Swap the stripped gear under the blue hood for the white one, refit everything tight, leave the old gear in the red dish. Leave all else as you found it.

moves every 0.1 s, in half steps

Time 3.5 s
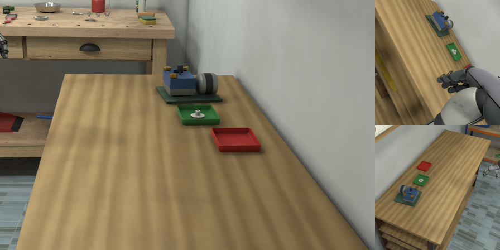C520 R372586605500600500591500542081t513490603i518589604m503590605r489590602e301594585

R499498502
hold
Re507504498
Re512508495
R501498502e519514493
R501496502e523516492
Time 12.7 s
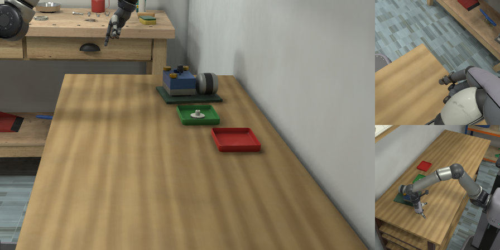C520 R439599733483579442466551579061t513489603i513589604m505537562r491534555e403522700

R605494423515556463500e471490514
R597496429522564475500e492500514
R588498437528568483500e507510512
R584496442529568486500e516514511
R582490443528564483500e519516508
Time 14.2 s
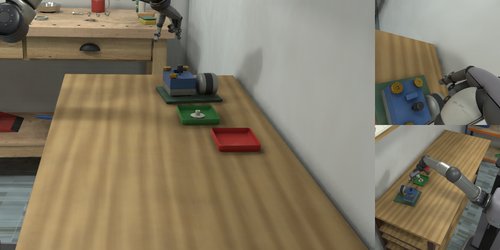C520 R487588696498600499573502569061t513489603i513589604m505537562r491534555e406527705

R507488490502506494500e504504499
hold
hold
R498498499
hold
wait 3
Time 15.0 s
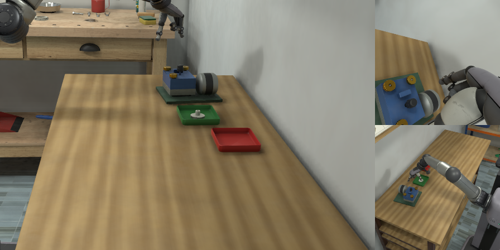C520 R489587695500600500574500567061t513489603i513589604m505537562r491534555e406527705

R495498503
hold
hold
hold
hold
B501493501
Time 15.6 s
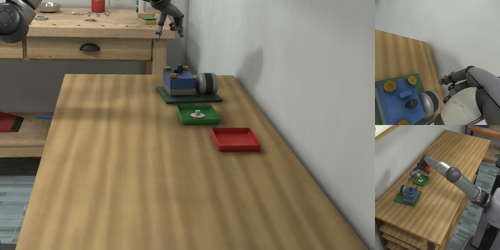C520 R488587695500600500574500567061t513489603i513589604m505537562r491534555e406527705

B502481503
B502472504
B502473504
B501485502
hold
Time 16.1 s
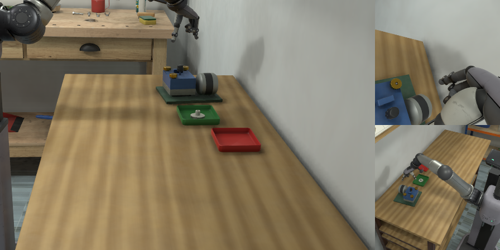C520 R500588698499600500574501568061t513489603i513589604m505537562r491534555e416527707

hold
hold
hold
hold
hold
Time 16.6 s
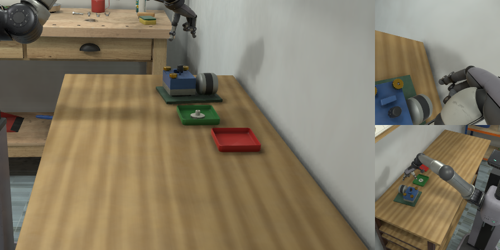C520 R499587698500600500574500568061t513489603i513589604m505537562r491534555e416527707

hold
hold
hold
hold
R498502501t500507501i500493501
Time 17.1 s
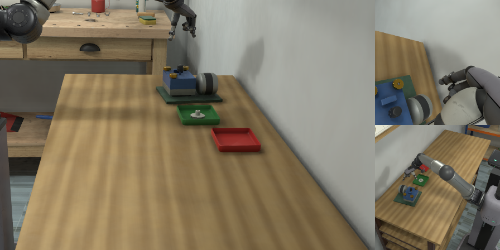C520 R498587698500600500574500568061t513490603i513589604m505537562r491534555e416527707

R496506501t500512501i500489501
R496510501t500513501i500486501
R498512499t500512500i500487500
R498516499t500512500i500487500
R496518499t500513500i500488500
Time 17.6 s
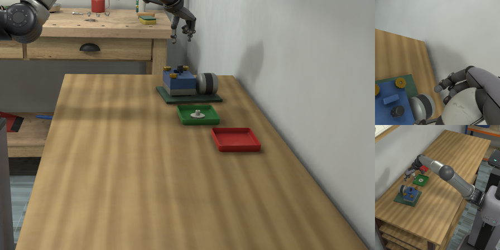C520 R498590698500600500574500568031t513509605i513568605m505537562r491534555e416527707

R496522501t500512500i500493500
R496524501i500495500
R498526501t500501500i500496500
R496528501t500499500i500499500
R496528501t501510498i501489498m500500499r500500499
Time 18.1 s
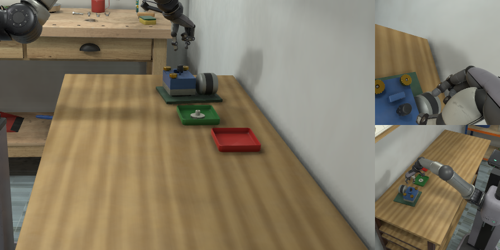C520 R498596698500600500574500568020t513517605i513561605m505536562r491534555e417528706

R496526499t500502500i500499500m501500500r500499500
R496524501t501511498i501490498m500500499r500500499
R496522499t499497501i499504501m500500501r500500501
R496520501e509510505
R498516501
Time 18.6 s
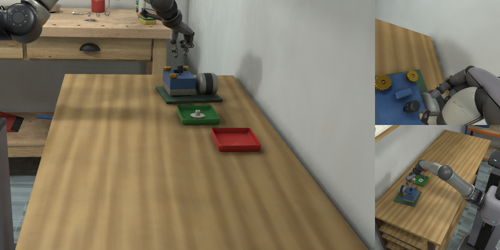C520 R497601698500600500574500568014t513521605i513558605m505536562r491534556e419529706

R498512501
R498510501
R498508499
R498506499
hold
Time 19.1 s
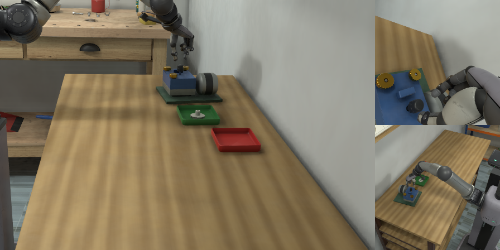C520 R497603698500600500574500568016t512519605i513559605m505536562r491534556e420530706

hold
hold
R497520503
R496542505
R496552505
R497542503
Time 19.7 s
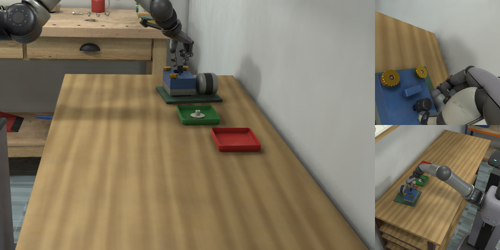C520 R497609698500600500574500568016t512519605i513559605m505536562r491534556e421531706

R498524501
hold
hold
hold
Rt500506500i500495500
Rt500507500
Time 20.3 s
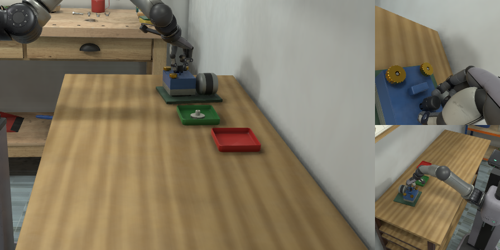C520 R497612699500600500574500568015t512520605i513559606m505536562r491534556e422532705

R498498499t500507500i500494500
Rt500506500i500494500
Rt500502500i500496500
Rt501509497i501491497m500500499r500500499
Rt502518493i503483493m500500497r500500497
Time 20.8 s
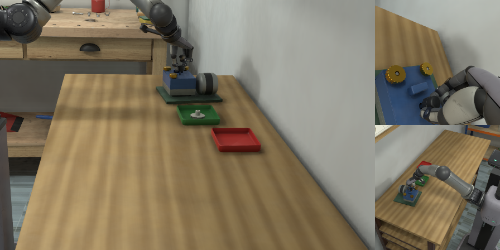C520 R497612699500600500574500568007t513526605i513553606m505536562r491534556e422532705

Rt503525489i505477489
Ri504478490m500500497
Ri504477490m500500497r500500498
Rr500500498
Rm500500497r500500498
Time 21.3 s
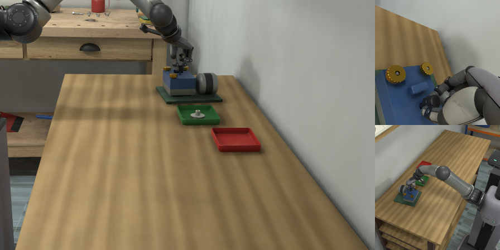C520 R497612699500600500574500568004t512528604i515552605m505537558r491534552e422532705

hold
Rm500500497r500500498
hold
R498492499
R498486499t507523491m500501498r500501498
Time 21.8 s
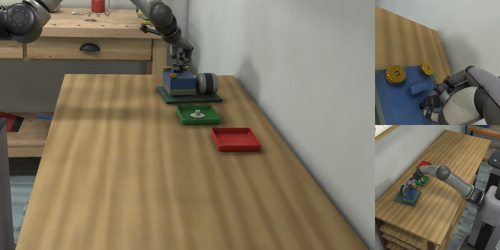C520 R497612699500600500574500568004t510528604i516552605m505537554r491534549e422531705

R498482499
R498478499
R498468501
R498464501t507523490r500501499
R498472501
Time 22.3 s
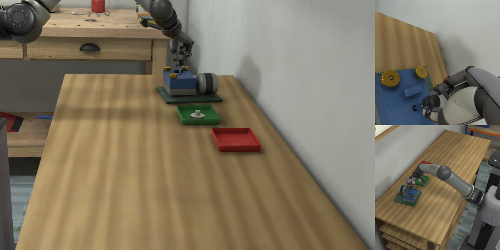C520 R497607699500600500574500568005t512528604i516552605m505538553r491535548e421530706

hold
hold
hold
R492502485500520500500t504521492i501479491e494502513
R485506466500542500500t503517494i500482493e482500524
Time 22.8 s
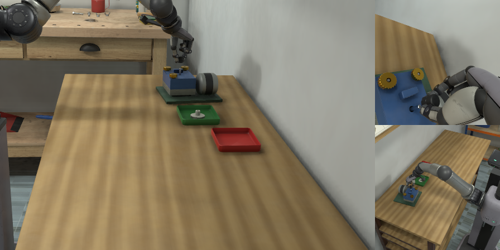C520 R497606698500600500575500566005t515528604i515553605m505538553r491536547e420530706

R477510445498572499500t502515495i500485495e470500537
R471514431498592499500t500513496i502488496e465504546
R467516421498604499500t499512497i502489497e467514555
R465520416498608499500t498510497i502490497e473528561
R465526414498610499500e485544562
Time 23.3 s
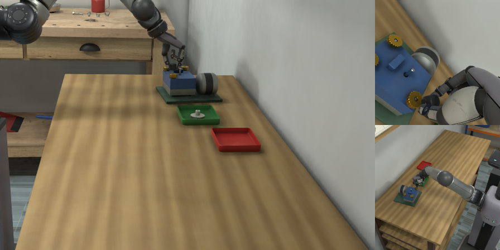C520 R491609683499600500600501505006t516527605i513553605m505538553r491536547e413531716

R467534417498610499500t498509497i501490497e497560564
R469544422498602499500i501491497e511576560
R473554431498588499500
R481562452498562499500
R488568471498536499500t500508498
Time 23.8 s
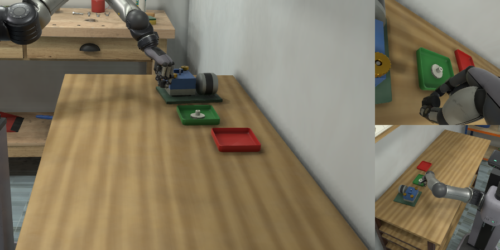C520 R485619668499600499579500438006t514527605i513553605m505538553r491536547e415546728

R493568488498516499500
R495566496500506500500
R496556499
R498544501i501492498
R498526499
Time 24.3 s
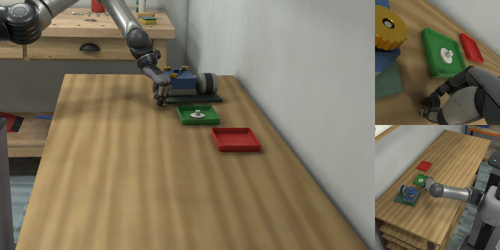C520 R484633666499600499574500433006t514526605i513553605m505538553r491536547e421549725

hold
hold
Rt498508498m500500501
hold
Rt499506498i501494498
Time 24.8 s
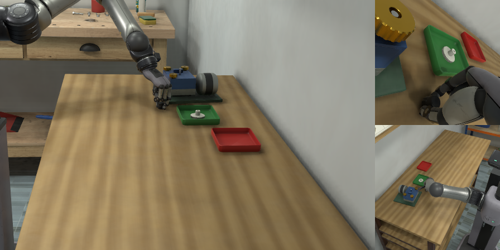C520 R484634666499600499574500433006t514527605i513553605m505538553r491536547e422549725

Rt500502500i500498500m500500499
Rt500499500i500501500
Rt500498500i500502500
Rt500496500i500503500
Rt500495500i500504500
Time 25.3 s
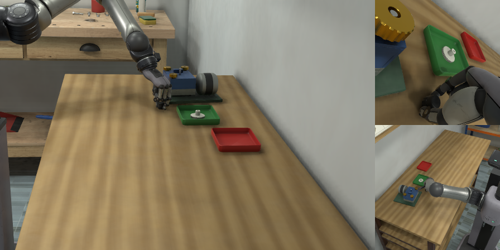C520 R484634666499600499574500433008t514525605i513555605m505537552r491536547e422549725

Rt499489500i500509500m500499505r500499504
Rt499489500i500510500r500498505
R499500502t498490500i500509500m500500505r500498506
Rt498493500i500506500m500500505r500499504
Rm500500505r500500503
